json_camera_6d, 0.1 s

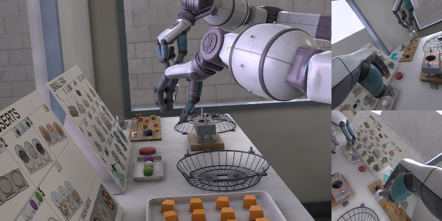R 25 -136 1486, 4 98 20, -89 13 -44, 0, tips 22 46 153, 24 71 155, 9 56 78. L 27 0 1190, -19 88 43, 68 44 -59, 40, tips 22 -28 153, 30 -88 154, 6 -88 154. Base. Camera 386, -5 -98 -20
{"right": {"position": [0.025, -0.136, 1.486], "rotation": [0.452, 0.161, -0.877, -0.891, 0.131, -0.435], "gripper": 0.000, "thumb": [0.022, 0.046, 0.153], "index": [0.024, 0.071, 0.155], "middle": [0.009, 0.056, 0.078]}, "left": {"position": [0.027, 0.000, 1.190], "rotation": [0.713, -0.180, 0.678, 0.675, 0.437, -0.595], "gripper": 0.040, "thumb": [0.022, -0.028, 0.153], "index": [0.030, -0.088, 0.154], "middle": [0.006, -0.088, 0.154]}, "base": [0.000, 0.000, 0.000]}

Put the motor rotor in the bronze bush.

{"right": {"position": [0.052, -0.141, 1.437], "rotation": [0.456, 0.154, -0.877, -0.889, 0.132, -0.439], "gripper": 0.000, "thumb": [0.025, 0.060, 0.148], "index": [0.026, 0.057, 0.150], "middle": [0.009, 0.056, 0.078]}, "left": {"position": [0.027, 0.000, 1.190], "rotation": [0.713, -0.180, 0.678, 0.675, 0.437, -0.594], "gripper": 0.040, "thumb": [0.022, -0.028, 0.153], "index": [0.030, -0.088, 0.154], "middle": [0.006, -0.088, 0.154]}, "base": [0.000, 0.000, 0.000]}
